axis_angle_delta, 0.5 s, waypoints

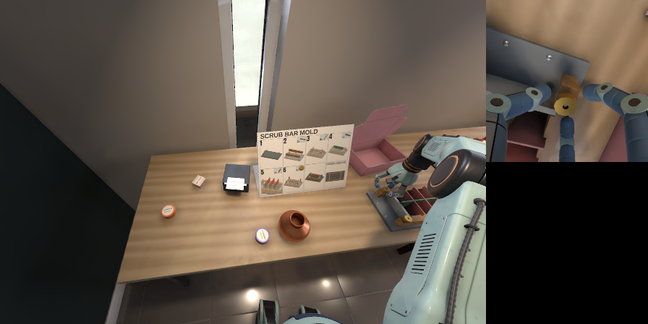R 549 -340 71, 0 0 -100, 100 7 0, 43, tips 0 -30 147, 26 14 146, -26 15 147. Base. Head 8 50. Camera 49 221 746, 64 9 -77, 14 -99 0

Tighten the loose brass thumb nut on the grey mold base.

position: 0.0 0.0 -0.1; rotation: 0.00 0.00 1.00 62.5; gripper: 4.3; index: 0.1 0.1 0.0; middle: 0.0 0.0 0.0
base: 0.0 0.0 0.0
